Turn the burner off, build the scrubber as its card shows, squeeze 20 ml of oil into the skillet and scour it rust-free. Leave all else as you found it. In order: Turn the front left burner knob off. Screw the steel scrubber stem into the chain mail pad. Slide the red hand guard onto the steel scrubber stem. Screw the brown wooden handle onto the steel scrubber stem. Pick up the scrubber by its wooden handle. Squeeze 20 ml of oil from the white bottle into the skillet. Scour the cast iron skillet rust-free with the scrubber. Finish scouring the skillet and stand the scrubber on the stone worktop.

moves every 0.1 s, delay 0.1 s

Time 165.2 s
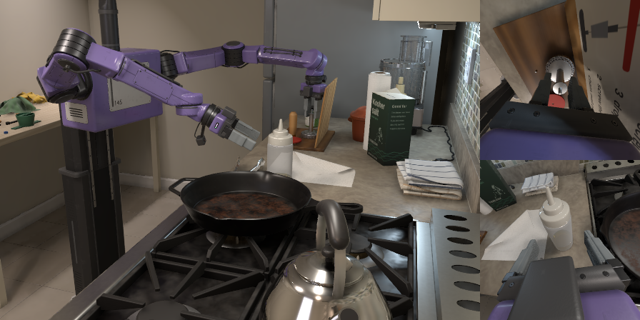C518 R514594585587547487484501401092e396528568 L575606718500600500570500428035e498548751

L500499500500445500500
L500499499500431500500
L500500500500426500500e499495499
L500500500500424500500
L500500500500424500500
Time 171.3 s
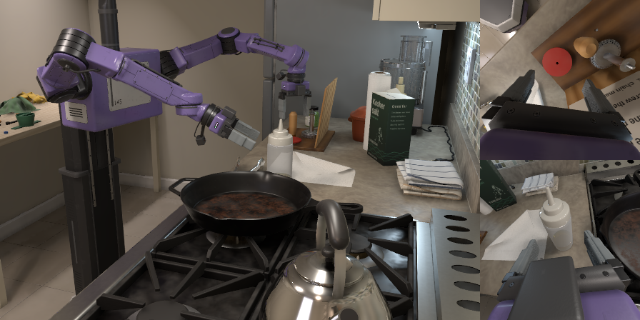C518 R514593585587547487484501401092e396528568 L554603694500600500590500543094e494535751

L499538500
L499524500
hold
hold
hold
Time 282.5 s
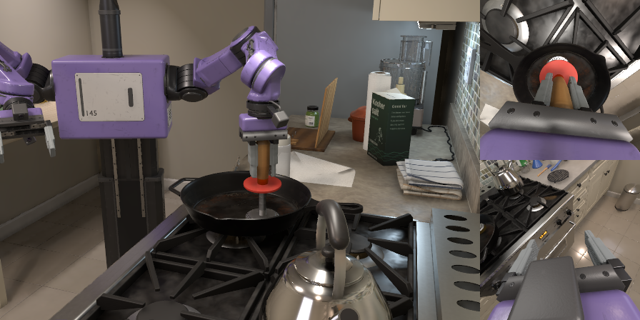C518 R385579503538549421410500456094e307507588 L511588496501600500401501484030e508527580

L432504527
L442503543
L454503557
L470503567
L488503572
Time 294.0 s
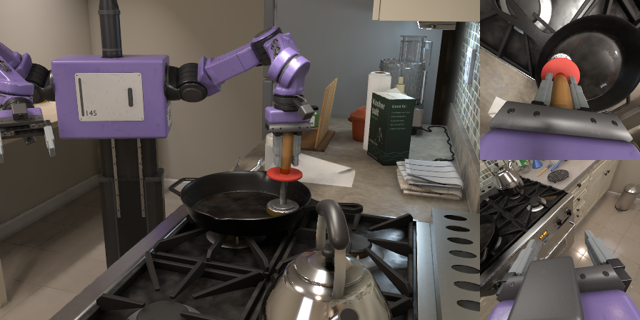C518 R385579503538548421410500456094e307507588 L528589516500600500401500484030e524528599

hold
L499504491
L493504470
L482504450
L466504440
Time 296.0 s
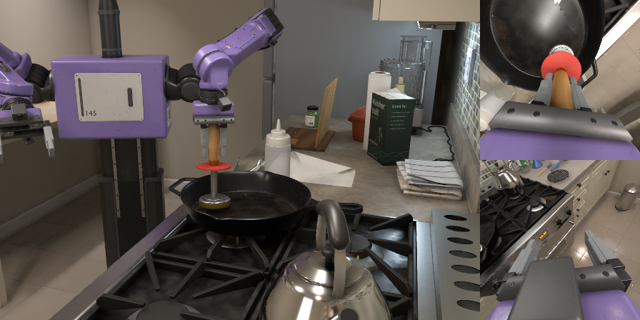C518 R385579503538548421410500456094e307507588 L487588535499600498401499484030e522517611

L568505515
L572505495
L570504477
L563503463
L553503450
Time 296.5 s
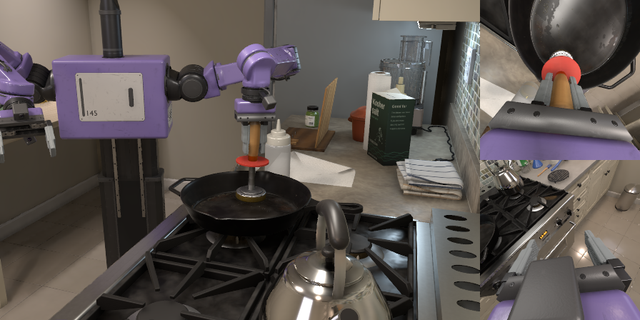C518 R386579503538549421410500456094e307507588 L513589540498600500401498485030e536540621

L541503439
L525503430
L507504426
L488505426
L471505431
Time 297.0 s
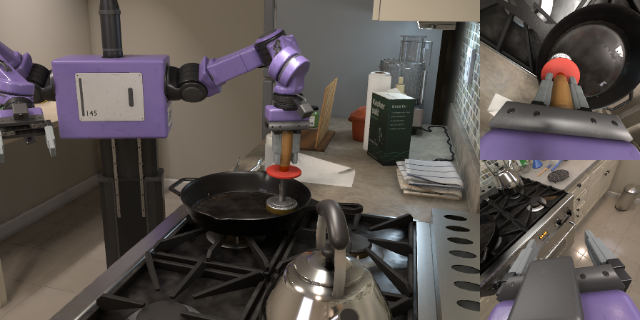C518 R385579503538548421410500456094e307507588 L528588517499600501401500484030e525529600

L455505440
L443505453
L433504470
L428504489
L428504509
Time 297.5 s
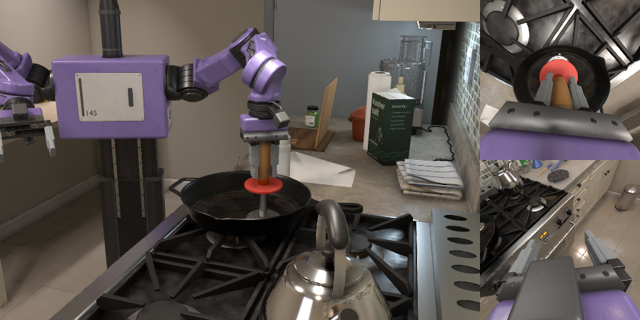C518 R385579503538549421410500456094e307507588 L512588495501600500401501484030e508528579

L433503527
L442503543
L453503556
L468503565
L484504571
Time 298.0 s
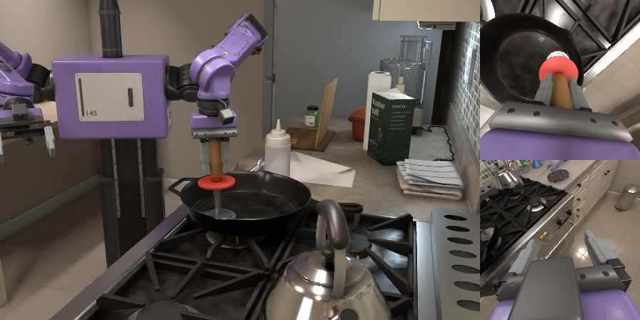C518 R385579503538549421410500456094e307507588 L486589505501600498401501484031e508518586

L501504573
L517505572
L533505566
L547505556
L559505540
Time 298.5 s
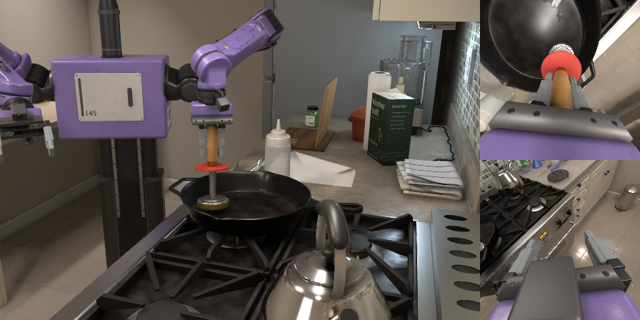C518 R385579503538548421410500456094e307507588 L486588533499600497401499484030e522517609

L567505522
L571505500
L572504482
L565503466
L556503454
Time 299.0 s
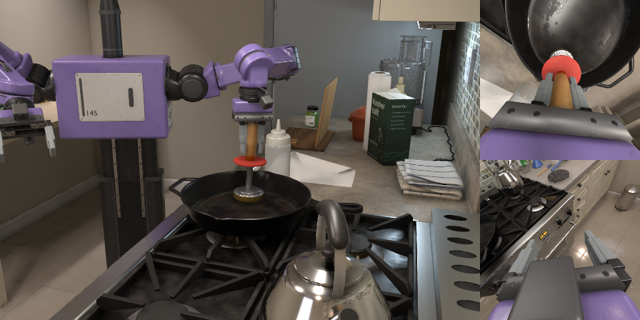C518 R386579503538549421410500456094e307507588 L512589541498600500401498485031e536541621

L544503442
L530503433
L512504427
L494504426
L475505429
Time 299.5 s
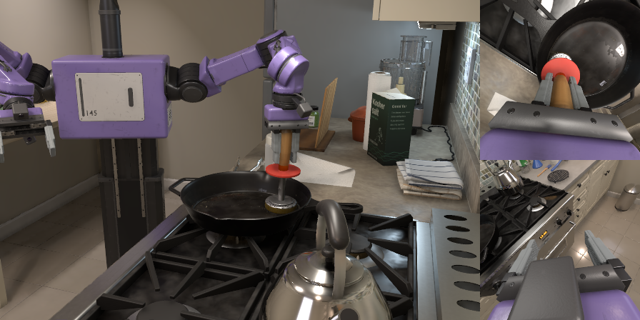C518 R385579503538548421410500456094e307507588 L528588519499600501401499484030e526529602

L459505437
L445505449
L435505465
L429504484
L428504504
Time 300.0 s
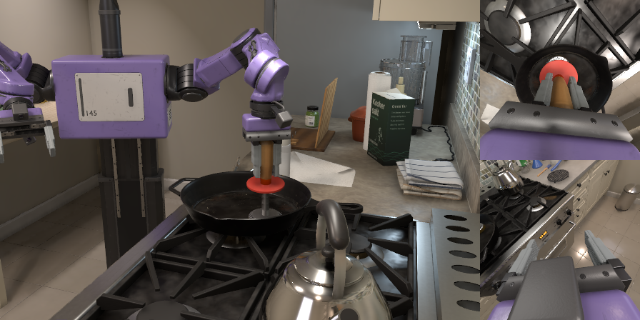C518 R385579503538549421410500456094e307507588 L513588496501600500401501484030e508528579

L431503523
L439503539
L450503553
L464503563
L480503570
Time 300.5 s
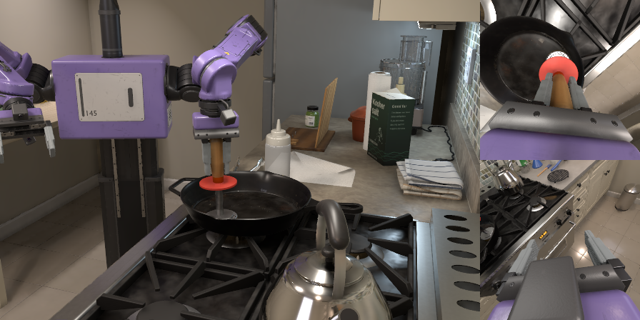C518 R385579503538549421410500456094e307507588 L487589504501600499401501484031e507519585

L497504573
L514504573
L530504568
L545505559
L556505544
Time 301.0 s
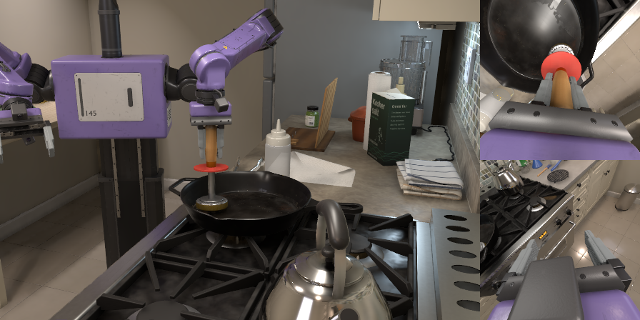C518 R385579503538548421410500456094e307507588 L486588532499600498401499484030e521517608

L565505525
L571505505
L572504485
L567503470
L558503456
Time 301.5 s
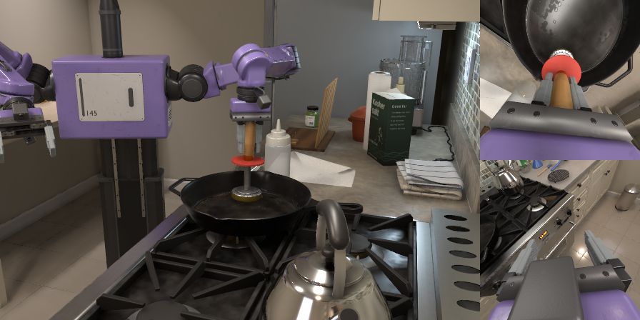C518 R386579503538549421410500456094e307507588 L510589542498600499401498485031e536541622

L547503444
L533503434
L517504428
L498505426
L481505429
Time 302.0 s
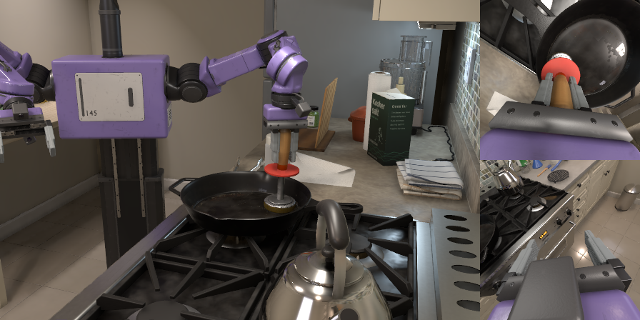C518 R385579503538548421410500456094e307507588 L528588520499600501401499484030e527529603

L464505435
L459506447
L468506465
hold
hold
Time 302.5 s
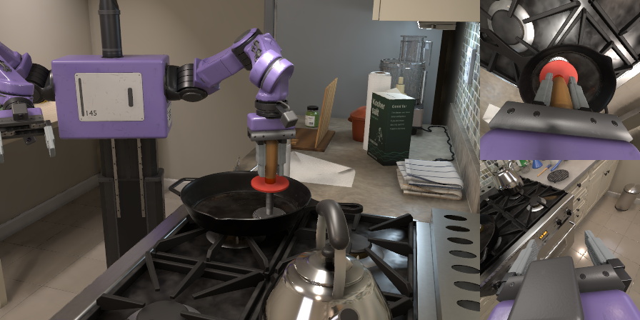C518 R385579503538548421410500456094e307507588 L517588497501600500401501484030e510529580

hold
hold
hold
hold
hold
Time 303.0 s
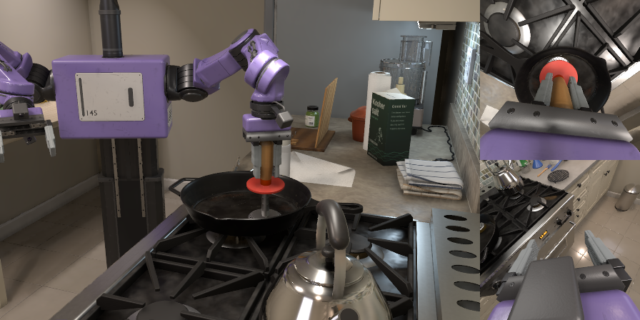C518 R385579503538548421410500456094e307507588 L516588496501600500401501484030e509529579

hold
hold
L493505496
L482505492
L470505490
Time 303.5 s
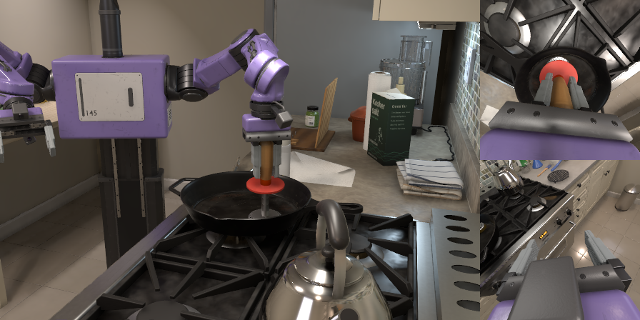C518 R385579503538548421410500456094e307507588 L515588496501600500401501484030e509529579

L463504492
L479504497
L512504503
L543504513
L560504526
